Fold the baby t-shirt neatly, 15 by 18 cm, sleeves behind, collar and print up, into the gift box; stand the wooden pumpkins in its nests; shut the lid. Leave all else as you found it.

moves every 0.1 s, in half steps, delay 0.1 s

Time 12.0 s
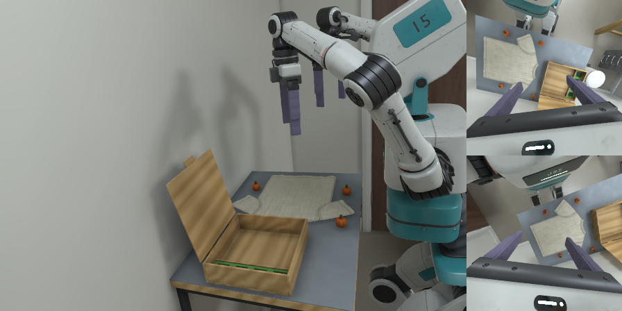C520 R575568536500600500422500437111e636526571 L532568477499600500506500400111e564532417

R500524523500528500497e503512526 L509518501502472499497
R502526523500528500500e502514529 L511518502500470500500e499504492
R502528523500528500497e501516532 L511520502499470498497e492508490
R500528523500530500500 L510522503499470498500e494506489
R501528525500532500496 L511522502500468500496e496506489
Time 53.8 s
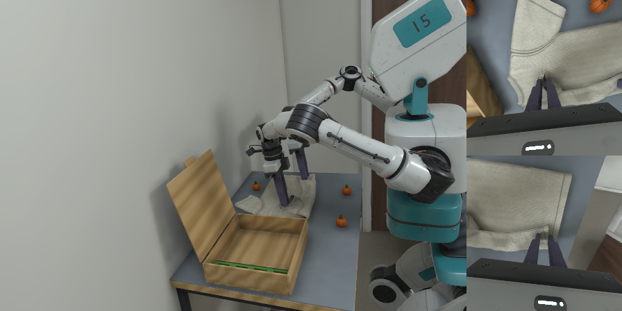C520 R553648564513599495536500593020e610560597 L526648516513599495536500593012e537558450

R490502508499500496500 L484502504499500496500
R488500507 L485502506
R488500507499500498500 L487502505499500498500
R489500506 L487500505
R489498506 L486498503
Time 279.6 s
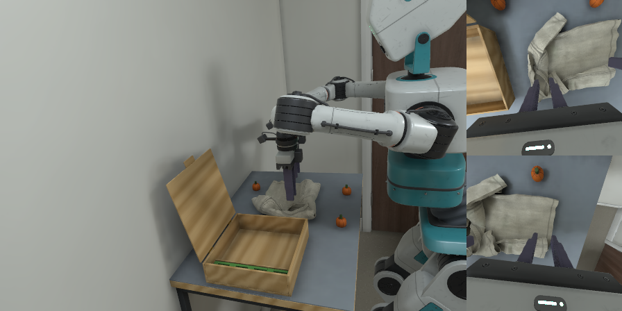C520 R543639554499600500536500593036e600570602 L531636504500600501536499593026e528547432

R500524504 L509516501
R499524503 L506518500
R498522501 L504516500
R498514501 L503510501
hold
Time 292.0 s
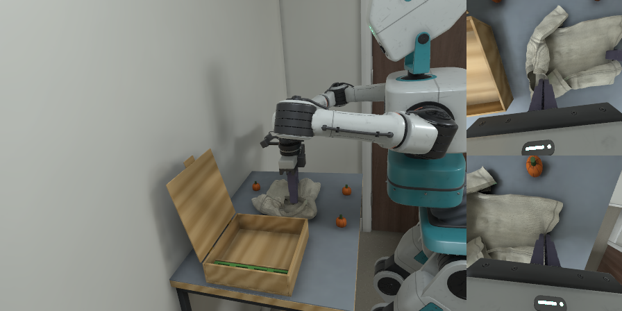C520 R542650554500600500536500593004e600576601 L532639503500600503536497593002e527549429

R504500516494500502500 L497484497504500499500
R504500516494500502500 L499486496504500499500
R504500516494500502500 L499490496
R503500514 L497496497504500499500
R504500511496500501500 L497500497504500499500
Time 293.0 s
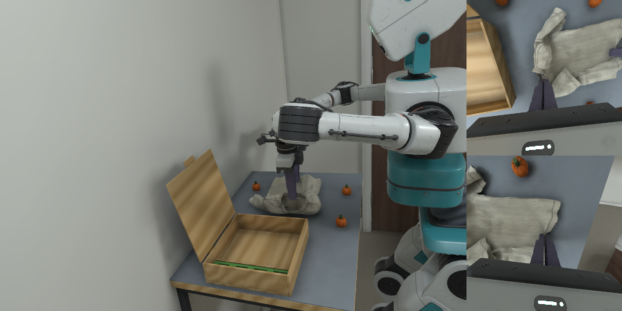C520 R544650562496600491536510593004e609577608 L531635500504600509536490593002e528549421

R502500512 L495506491506500498500
R504500511496500501500 L497506491506500498500
R504500511 L497508491506500498500
R502500512496500501500 L495508491506500498500
R502500510 L495508491506500498500
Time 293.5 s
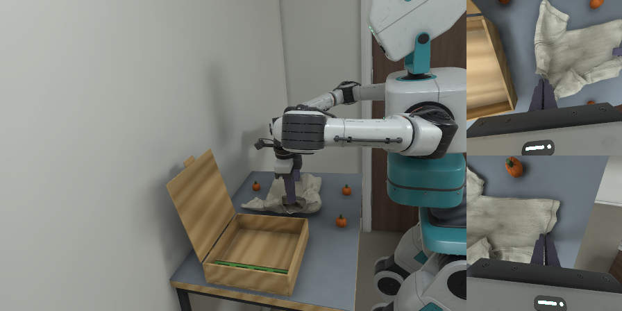C520 R545650565495599488536513592004e613578610 L530636498506599515536484592002e529552415

R503500507498500501500 L495508493506500498500
R503500507496500501500 L495508493506500498500
R503500507 L497508493506500498500e504504483
R502502506498500501500 L497508493506500498500e505500485
R501502502498500501500 L496508495506500498500e503508486
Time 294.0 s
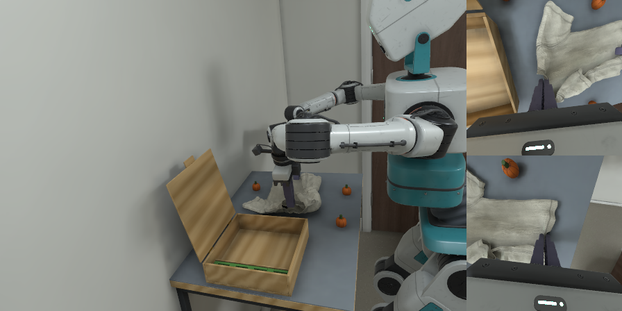C520 R545650567494599485536516592004e616578612 L529639495508598520535479591002e530554409

R501500502498500501500 L496510495506500498500
R501500502498500501500 L497512497506500498500
R501500502496500501500 L499512498506500498500
L499514496506500498500
R499500503498500501500 L499514496506500498500
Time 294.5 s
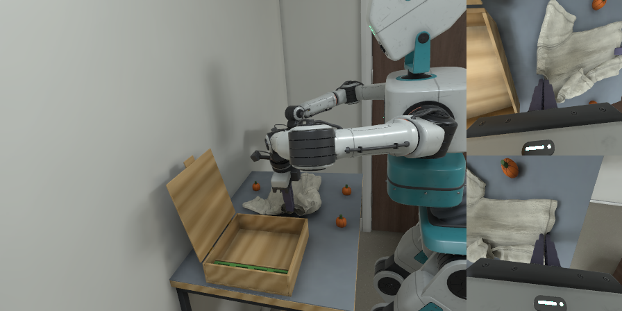C520 R546650568493598483535519592004e617578612 L528642494510596526535473590002e531557405

R500502500498500501500 L499514496506500498500
L499516498507500497500
R500500500498500501500 L499516498507500497500
hold
hold
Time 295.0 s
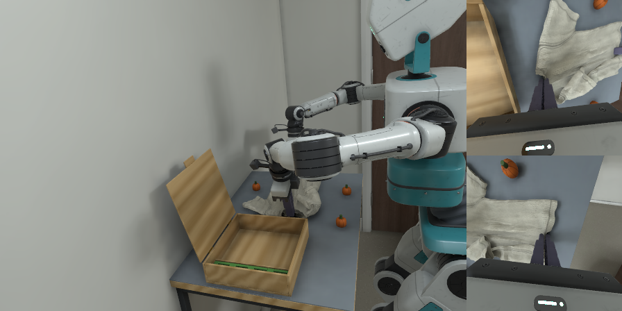C520 R546650568493598481535520591004e618579613 L528646494512594532534466588002e532561401

L500500500
hold
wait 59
R498500501 L493502503501500497500
L487504505503500497500
R496498501 L487504505504500499500
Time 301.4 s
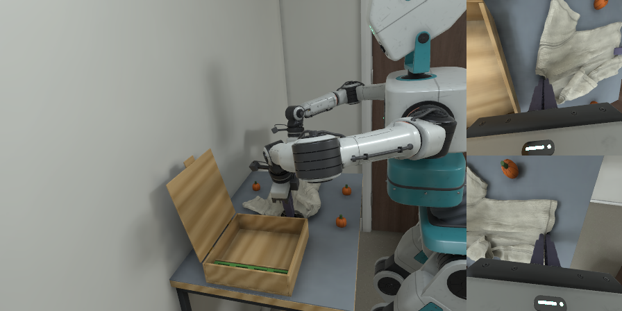C520 R545650568493598481535521591004e618579613 L527646494513594532534465587002e532561401

L489504504504500499500
L492504501504500499500
R499500503 L492504501504500499500
L494502502506500498500
L496504501
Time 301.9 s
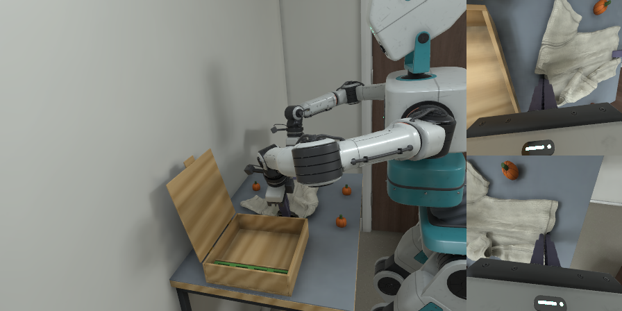C520 R545650568493598481535521591004e618579613 L524647495514592536533462586002e532563401

R500500500 L498504501504500499500
R500500500500500500510 L500504500504500499505
R500500500500500500503
R501500502500500500511 L499500498502500499509
R502500506
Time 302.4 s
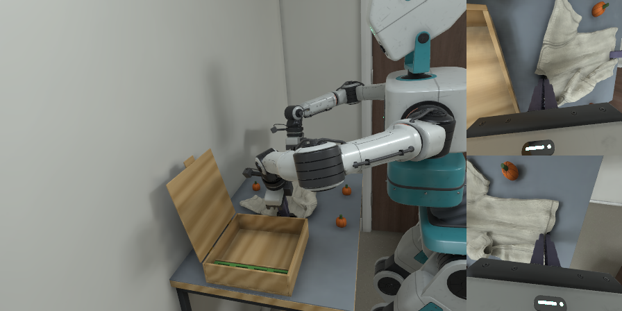C520 R545650568493598481535521591004e618579613 L524648495516591539533458585005e532565400

R502500506500500500520 L499500498500500500508
R502498506 L499500498
R502498506500500500526 L499500496500498500505
R502498506
R502498506 L499498496
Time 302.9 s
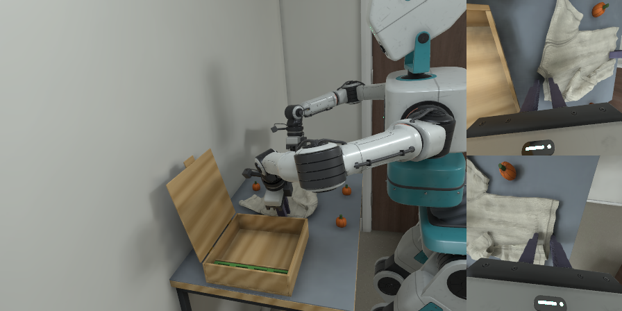C520 R545650570493598481535521591032e619579613 L523648494516591539532458585024e533565399

R502492506502500499500 L498492494496502501500
R501484504504500499504 L497486493493502503503
R501474504504500499500 L497478493489500506500
R501466504506500498500 L497472493488500507500
R501462504507500497500 L498468494485500506500
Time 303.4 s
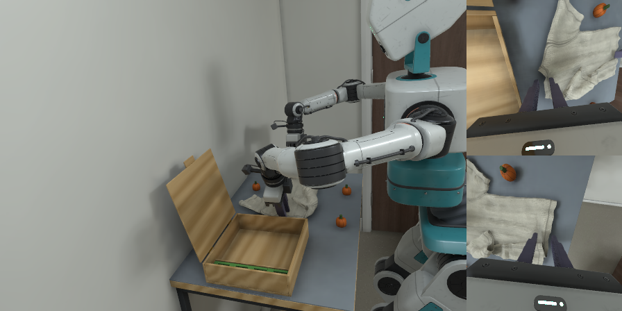C520 R546646571493598483535519592036e619577613 L523645493514593535534463586027e533563399

R502462499507500497500 L498468494482500504500
R501466497507500497500 L501470497485500506500e495466526
R502468493506500498500 L503470503487500505504
R504468488506500498500 L509470507487500505500
R506470483507500495500 L513470512487500505506
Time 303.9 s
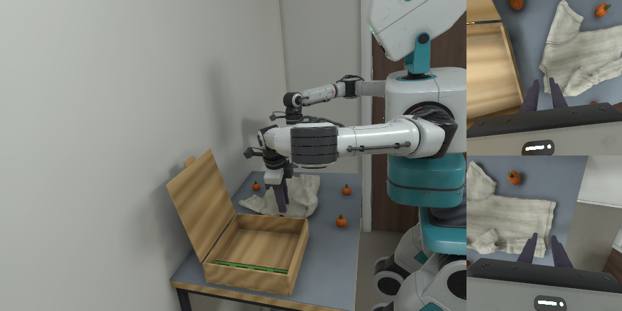C520 R546636571495599489536512593036e616572612 L523637492508597522535477591027e531555405

R508468476507500495500 L514470516487500505500
R509468471506500498500 L517470517487500505500
R510470469506500498500 L521470522487500505500
R512470464507500497500 L524468525485500506504
R511468460507500497500 L526466529485500506500
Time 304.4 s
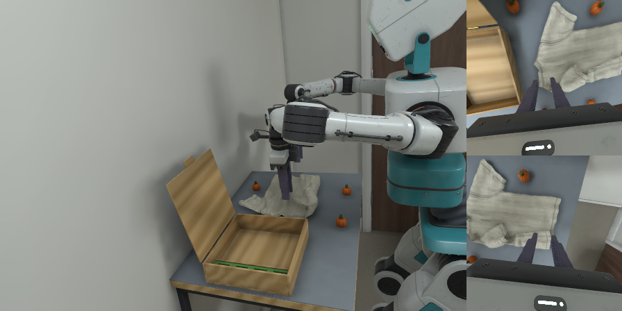C520 R549628564498600495536505593036e611567610 L527628496503600509536490593033e530547417

R511472460506500498500 L526468529489500504500
R508482476504500499500 L517482517493500503500
Re497488497
hold
hold
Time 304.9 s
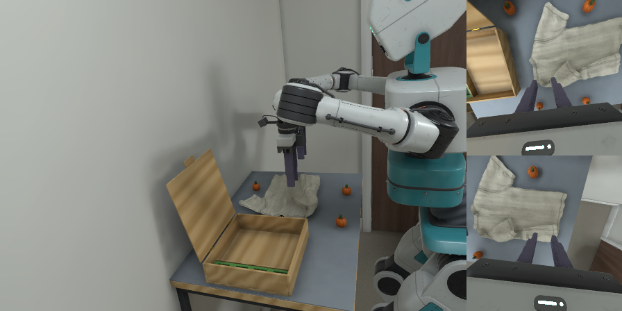C520 R551622556500600501536500593036e606562606 L532622502500600499536501593037e530540428

hold
hold
R493500505499512498500 L507504512
R487502511497524499500 L512510527502500499497
R485504516498528501500 L514512531
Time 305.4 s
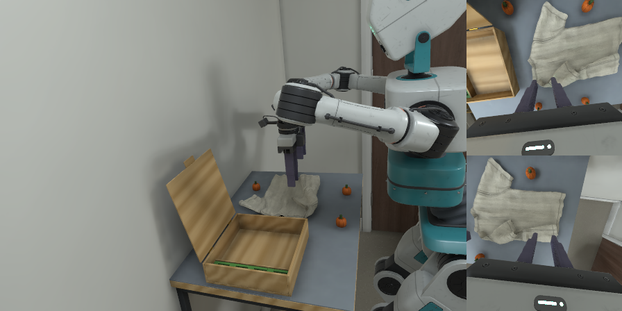C520 R550622557500600500542500591036e606562606 L533623503500600500536500593037e530541429

R485504516500528500500 L515512529
R486504514500530500500 L514512527
R486506514500530500500 L512514527
R484506514500528500500 L512514526
R483506513500528500500 L513514523
